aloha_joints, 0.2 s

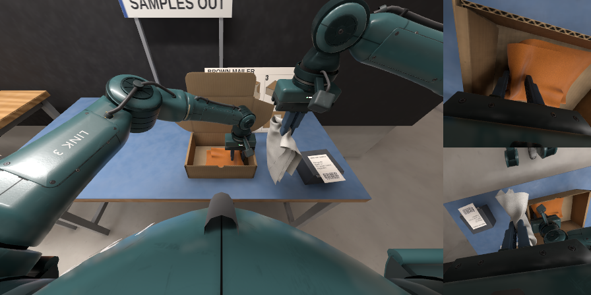R joints 98 46 -79 116 102 -101 71, 389 -166 273, 1 2 -100, 0 100 2, 5. L joints 91 -9 -122 60 108 -63 64, 490 -68 29, 0 1 -100, 0 100 1, 34. Torso joints 401. Base. Head 0 49. Camera 108 0 526, 66 0 -75, 0 -100 0
[1.583, -0.154, -2.135, 1.046, 1.881, -1.101, 1.118, 0.31, 1.710, 0.811, -1.377, 2.023, 1.785, -1.771, 1.241, 0.05, 0.401, 0.000, 0.000, 0.000, -0.001, 0.848]

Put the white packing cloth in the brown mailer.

[1.608, -0.144, -2.121, 1.069, 1.887, -1.115, 1.125, 0.31, 1.710, 0.811, -1.377, 2.023, 1.785, -1.771, 1.242, 0.06, 0.401, 0.000, 0.000, 0.000, -0.001, 0.847]
